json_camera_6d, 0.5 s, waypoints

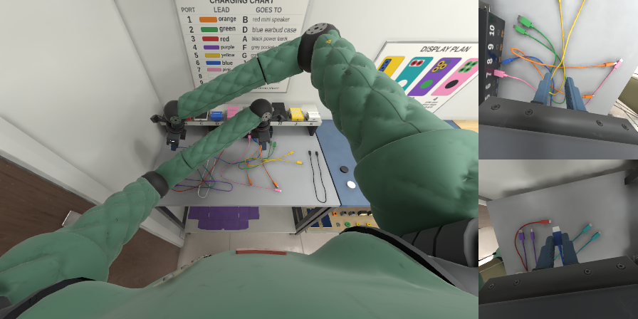R -306 -62 786, -34 55 76, -4 -82 57, 15. L 117 -69 806, 17 56 81, 9 81 -58, 26. Base. Head -9 54. Camera 1550, 0 -58 -82
{"right": {"position": [-0.306, -0.062, 0.786], "rotation": [-0.940, -0.164, -0.298, -0.038, -0.820, 0.571], "gripper": 0.015}, "left": {"position": [0.117, -0.069, 0.806], "rotation": [0.981, -0.168, -0.092, 0.086, 0.814, -0.575], "gripper": 0.026}, "base": [0.000, 0.000, 0.000], "head": [-0.164, 0.948]}

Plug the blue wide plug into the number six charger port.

{"right": {"position": [-0.305, -0.062, 0.787], "rotation": [-0.939, -0.167, -0.302, -0.038, -0.819, 0.573], "gripper": 0.000}, "left": {"position": [0.127, -0.029, 0.863], "rotation": [0.981, -0.168, -0.092, 0.085, 0.813, -0.576], "gripper": 0.042}, "base": [0.000, 0.000, 0.000], "head": [-0.163, 0.947]}
